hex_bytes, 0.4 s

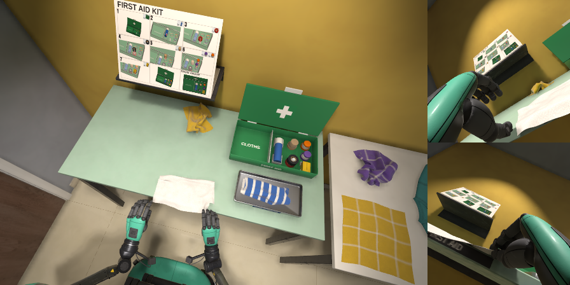R 13 1009 192, -11 18 98, -1 -98 17, 0, tips 14 43 125, 22 50 126, 4 48 126, -13 47 121, -28 49 109. L -231 965 200, 20 47 86, -10 89 -45, 49, tips 15 -15 124, 21 -79 125, 4 -79 125, -13 -80 121, -27 -82 109. Base. Camera 1019, 5 87 48, 100 -5 0

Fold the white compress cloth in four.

800800800800800800FFB8008008008008008008008008008008008008008008007DB9228A8A7A9F98D47CC800800800800800800800800800800800800800800800800800800
